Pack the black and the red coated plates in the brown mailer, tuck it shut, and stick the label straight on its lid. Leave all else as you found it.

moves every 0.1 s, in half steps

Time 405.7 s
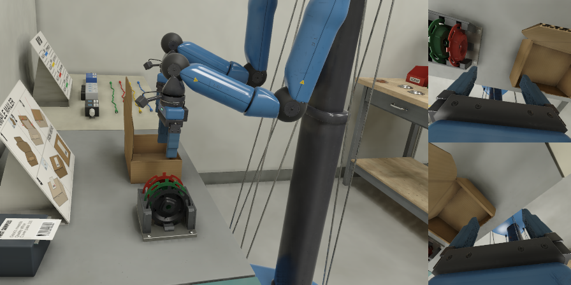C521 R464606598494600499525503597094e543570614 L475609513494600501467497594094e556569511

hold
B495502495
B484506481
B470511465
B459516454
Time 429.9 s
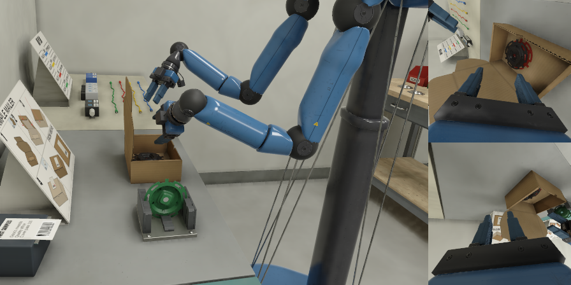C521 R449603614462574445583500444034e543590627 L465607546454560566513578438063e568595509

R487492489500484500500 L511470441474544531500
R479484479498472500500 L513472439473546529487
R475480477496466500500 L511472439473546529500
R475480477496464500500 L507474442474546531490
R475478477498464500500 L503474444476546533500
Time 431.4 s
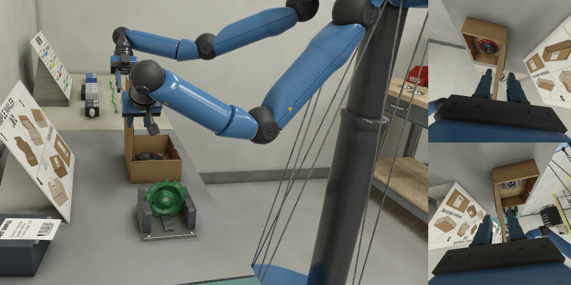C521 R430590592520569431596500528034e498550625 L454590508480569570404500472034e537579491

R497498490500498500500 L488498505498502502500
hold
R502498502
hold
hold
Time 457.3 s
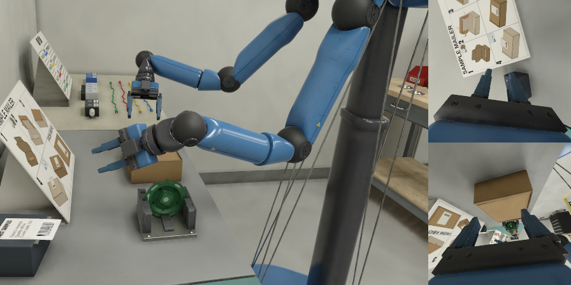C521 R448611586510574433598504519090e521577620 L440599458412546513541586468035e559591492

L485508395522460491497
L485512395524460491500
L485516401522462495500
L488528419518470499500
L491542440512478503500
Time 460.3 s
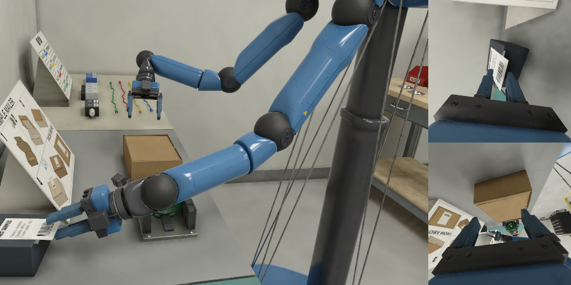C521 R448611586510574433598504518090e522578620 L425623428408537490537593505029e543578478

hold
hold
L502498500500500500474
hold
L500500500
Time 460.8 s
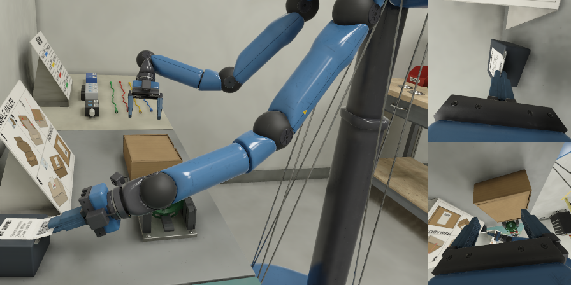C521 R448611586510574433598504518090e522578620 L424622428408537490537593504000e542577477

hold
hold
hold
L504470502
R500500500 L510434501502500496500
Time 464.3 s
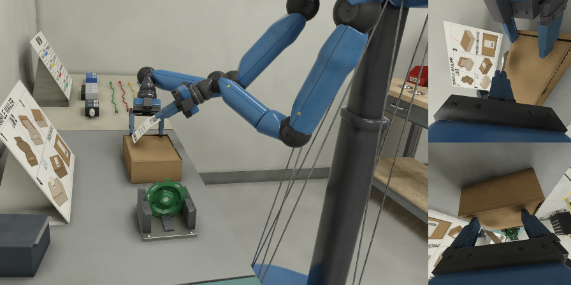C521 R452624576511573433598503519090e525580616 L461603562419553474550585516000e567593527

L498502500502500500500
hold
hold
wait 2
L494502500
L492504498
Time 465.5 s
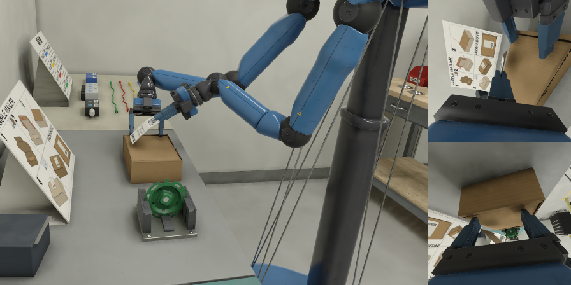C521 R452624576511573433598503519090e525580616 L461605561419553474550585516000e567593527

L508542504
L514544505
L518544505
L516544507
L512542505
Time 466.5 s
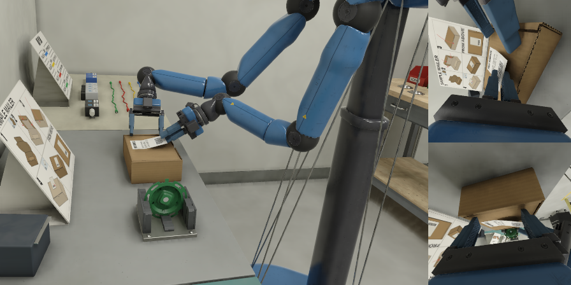C521 R452624576511573433598503519090e525580616 L467621563419552474550585516013e572595524

hold
hold
hold
hold
L514492507
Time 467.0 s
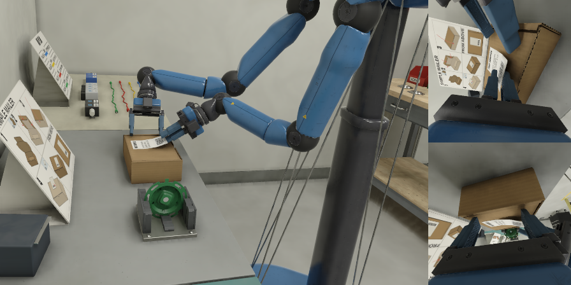C521 R452624576511573433598503519090e525580616 L467621563419553474550585516013e572595524

L527484511500502498500
L506472504500510496500
L472468493502516492500
L445480489502524492500
L435498485500530492500
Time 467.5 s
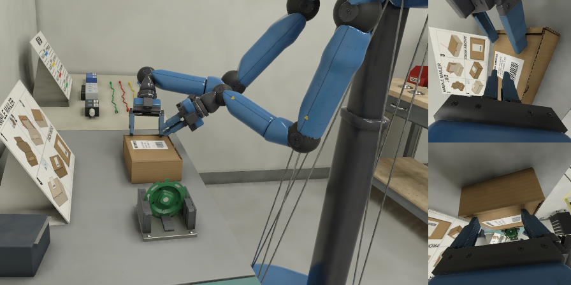C521 R452624576511573433598503519090e525580616 L464614563419556484555583511013e572595522

L435512483500532492500
L437516483502532492500
L437514483500534492500
L437514485500532492500
L447518487500526494500
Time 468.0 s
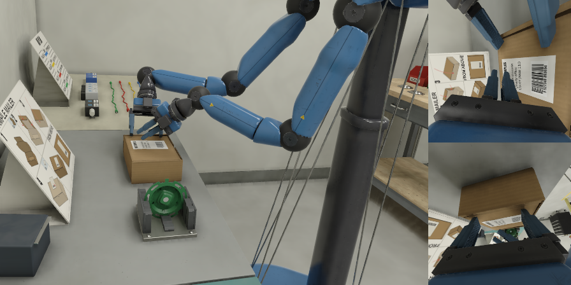C521 R452624576511573433598503519090e525580616 L447618559422562509562578492013e564593520

L461522490500520496500
L478528493500512496500
L494530498
L520520509
L545514516
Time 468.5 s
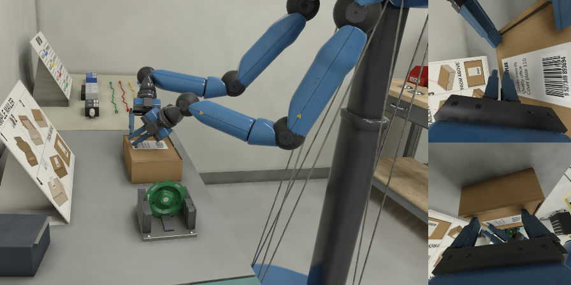C521 R452624576511574433598503519090e525580616 L443622557424563516562577486012e562593519

L561516521
L563516521
L563516521502500496500
L563516521
L565516521
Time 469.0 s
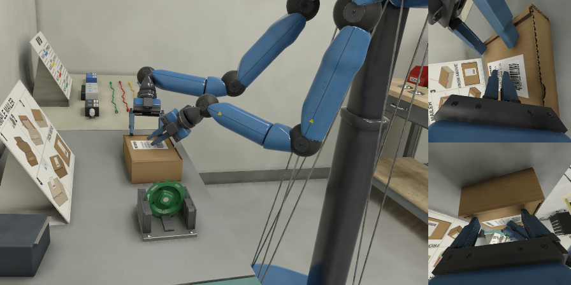C521 R452624576511574433598503519090e525580616 L459623562424563516561578486011e574596517

L561516521
L539516514
hold
hold
hold
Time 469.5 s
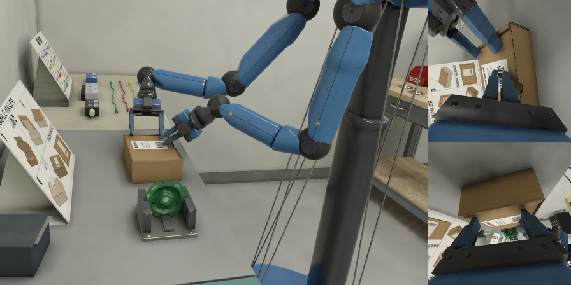C521 R452624576511574433598503520090e525580616 L466623565424563516561578486011e579596515

R500506500 L510476497500500494500
R500496500 L515442489496502494516
R500470502502502500500 L518436463490506497500
R500444508502506500500 L525456433486510495528
R501444520502514500500 L532468416482512495500
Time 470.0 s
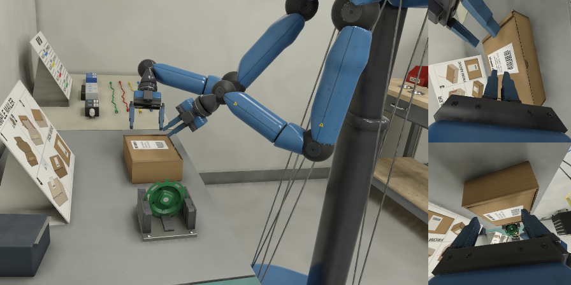C521 R451616577508574434599503516090e526581616 L471611555427567515563574476020e581597513

R502458534500522500500 L534474412478514495540
R500470544500528498500 L531476410478514495528
R497478552502532496500 L529476410478512493528
R497484554502532498500 L527476410478512493500
R499484552502532498500 L528478416480512495500
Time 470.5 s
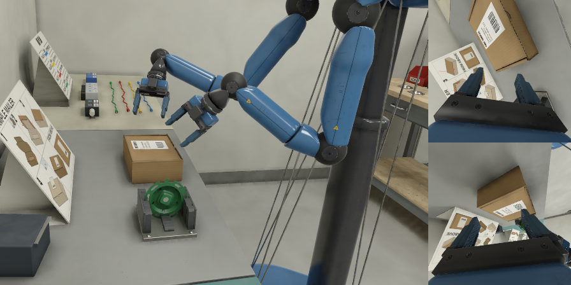C521 R451609590491575435599501487090e532585621 L480604530433573510562563453070e589597509

R499482552504532498500 L517486447488508497500
R500482548504530498500 L507496482
R500490530500518498500 L500500498498498500500
R499498510
hold
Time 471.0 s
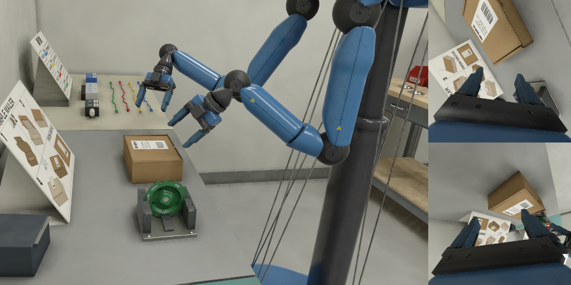C521 R451606599481576438595500470090e537587623 L481603526433574509561561450070e590597509

hold
hold
L502500500
L504500500
L506498500
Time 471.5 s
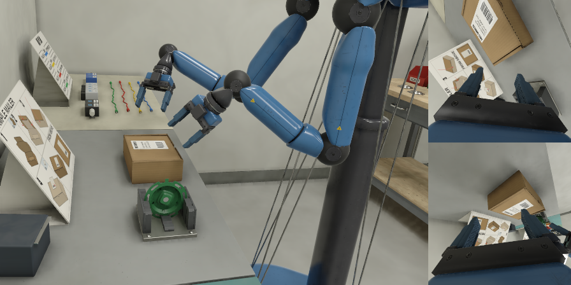C521 R451606598481576438596500471090e537587623 L482603526433574509561561450070e590597509

hold
R500500498
hold
hold
hold
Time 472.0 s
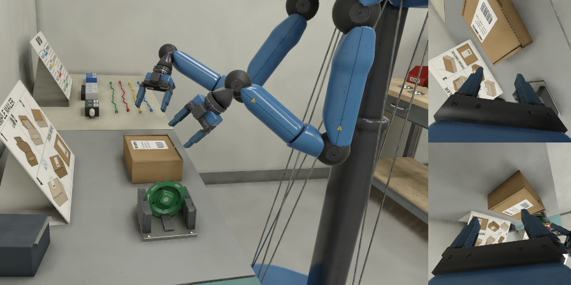C521 R451606598481576438596500471090e537587623 L482603526433574509561561450070e591597509

hold
hold
hold
hold
hold
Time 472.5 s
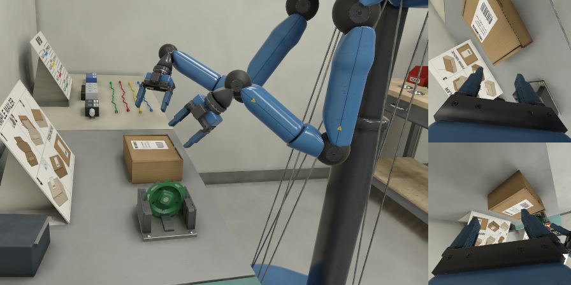C521 R451606598481576438596500471090e537587623 L482603526433574509561561450070e591597509

done
